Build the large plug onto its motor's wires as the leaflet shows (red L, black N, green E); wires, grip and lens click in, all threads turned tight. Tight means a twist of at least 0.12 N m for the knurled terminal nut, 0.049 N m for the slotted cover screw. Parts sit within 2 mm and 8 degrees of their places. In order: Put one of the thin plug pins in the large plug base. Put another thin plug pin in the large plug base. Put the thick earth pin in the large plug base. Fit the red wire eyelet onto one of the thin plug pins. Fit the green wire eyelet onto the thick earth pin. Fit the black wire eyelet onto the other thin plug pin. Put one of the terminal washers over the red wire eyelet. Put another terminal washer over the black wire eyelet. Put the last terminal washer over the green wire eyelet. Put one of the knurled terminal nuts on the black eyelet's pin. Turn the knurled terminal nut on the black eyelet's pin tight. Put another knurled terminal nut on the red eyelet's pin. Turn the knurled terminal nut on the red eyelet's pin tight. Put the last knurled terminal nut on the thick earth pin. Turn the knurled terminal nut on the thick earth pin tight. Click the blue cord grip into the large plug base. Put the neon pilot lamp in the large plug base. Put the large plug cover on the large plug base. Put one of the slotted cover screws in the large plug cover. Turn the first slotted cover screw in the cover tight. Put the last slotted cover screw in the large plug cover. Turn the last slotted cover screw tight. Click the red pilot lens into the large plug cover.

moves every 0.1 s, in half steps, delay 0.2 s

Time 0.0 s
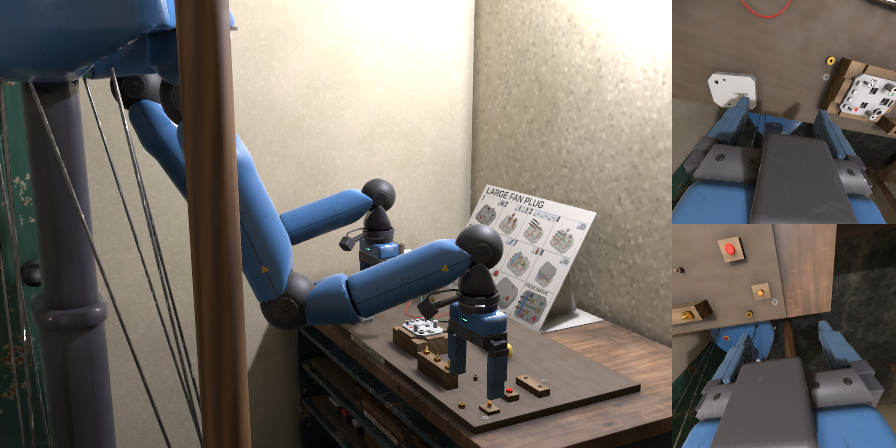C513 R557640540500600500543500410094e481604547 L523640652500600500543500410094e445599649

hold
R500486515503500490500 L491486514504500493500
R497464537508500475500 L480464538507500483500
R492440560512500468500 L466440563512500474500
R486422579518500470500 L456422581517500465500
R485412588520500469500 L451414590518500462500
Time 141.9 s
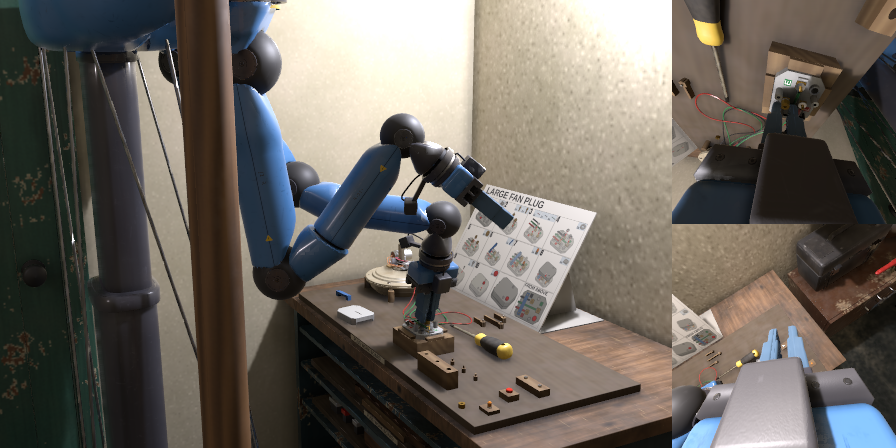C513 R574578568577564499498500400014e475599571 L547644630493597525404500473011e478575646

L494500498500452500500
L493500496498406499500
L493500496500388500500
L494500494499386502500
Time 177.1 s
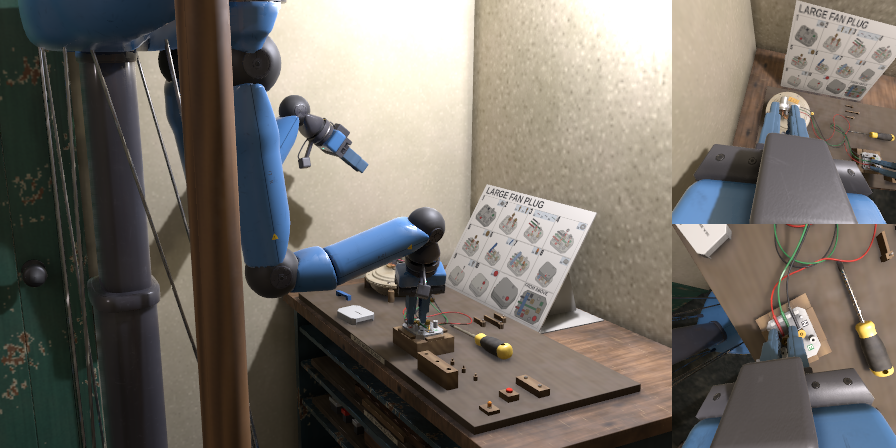C513 R541644627489594532594500533015e475599576 L518577723569565531541500409015e432599677

R498498499500486500500
R502500501498544499500
R506500502498588499500
R508500502501608498500
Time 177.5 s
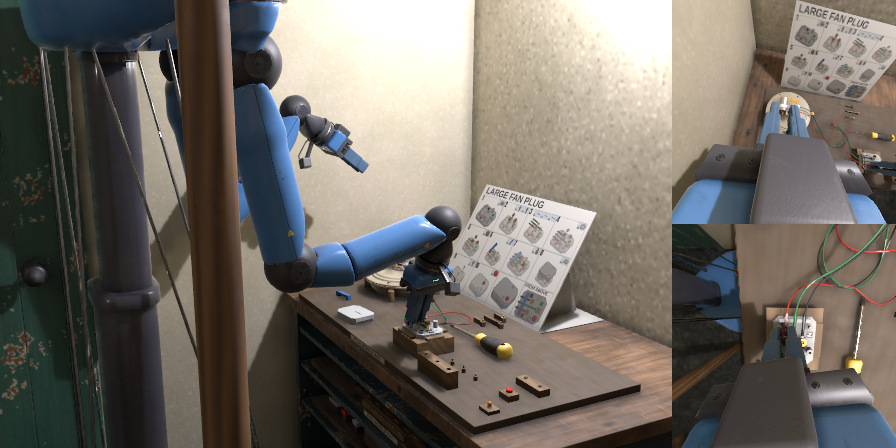C513 R541644627484594530589501547011e478599577 L518577723569565531541500409015e432599677

R508500500501612498500
R509500499500608500500
R508500496502604501500
R508500496502602501500
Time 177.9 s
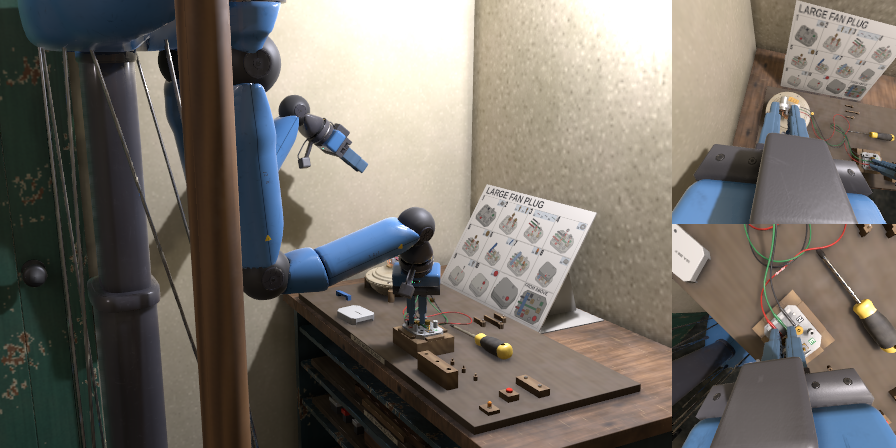C513 R542644627512594532594500466011e466600572 L518577723570565531541500409015e432599677

R506500494499604502500
R504498495500578500510
R501498498502532501504
R499500502502480501500
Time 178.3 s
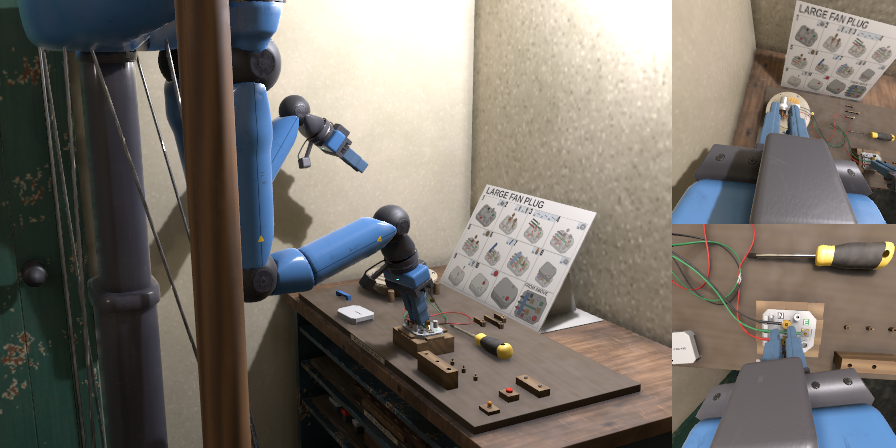C513 R544644626529594518553499415011e462600570 L518577723569565531541500409015e432599677

R496500505500434500500
R492500504500408500500
R492500504500398500500
R492500504500396500500
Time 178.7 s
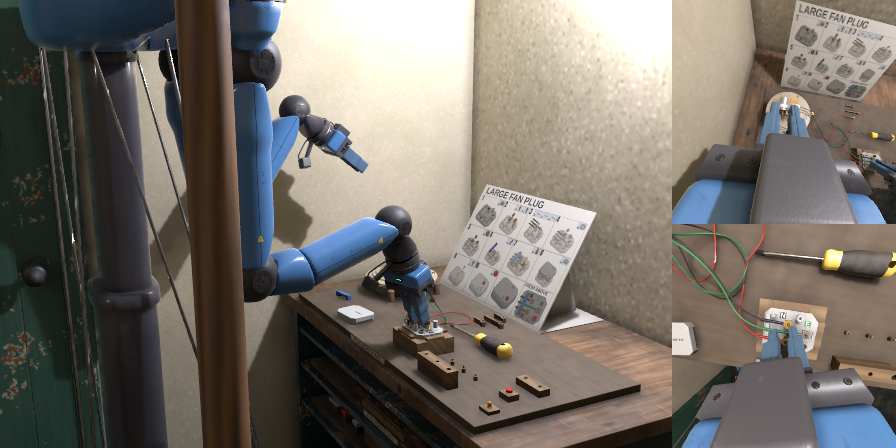C513 R543644627521594527579500439015e463600570 L518577723570565531541500409015e432599677

R493498502500392500500
R492500500500390500500
R490500499500388500500
R492498498500398500492
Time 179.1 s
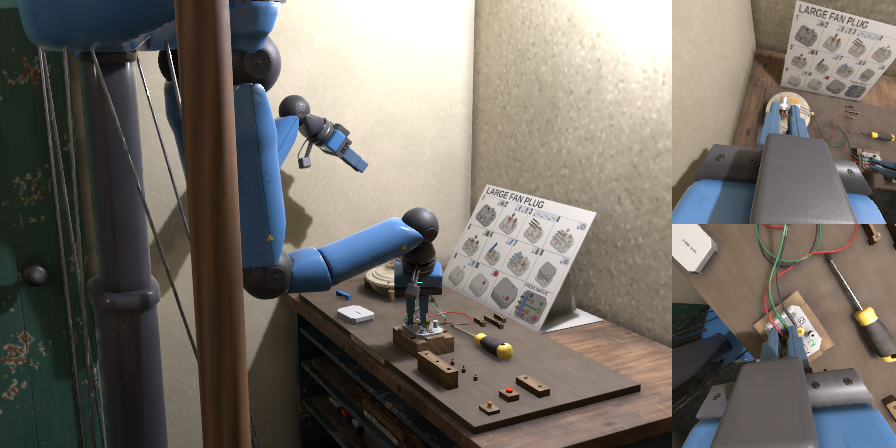C513 R542643627498594534600500506015e469600573 L518577723570565531541500409015e432599677

R497498497500442500500
R498500499498496499500
R501500503498554499500
R506498502500596500500
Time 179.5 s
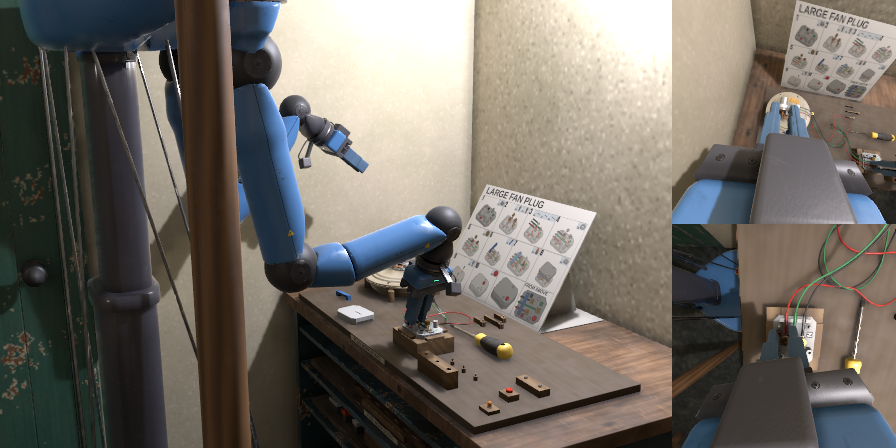C513 R540644627480594528583500556015e479598578 L518578723569565531541500409015e432599677

R508498500501610498500
R508498500501610498500
R509500499500608500500
R507500498502604501500
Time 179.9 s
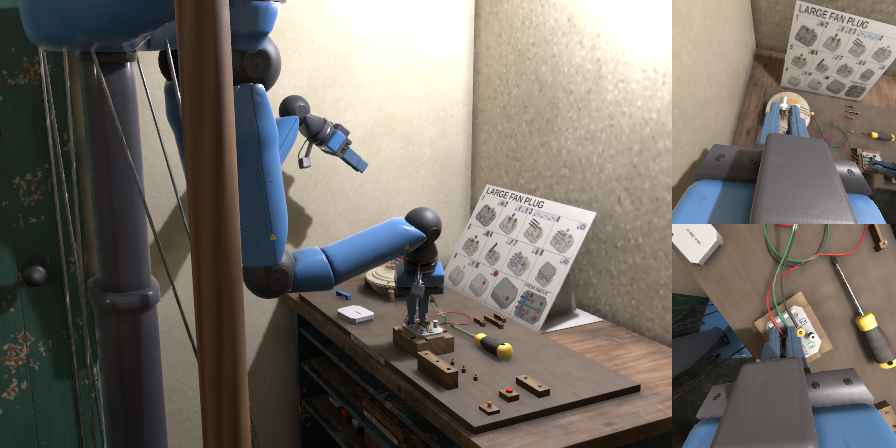C513 R542643627506594533598500482011e467600573 L518577723570565531541500409015e432599677

R508500496500602500500
R506500494500600500510
R503500497502568501503
R500500500502524501500
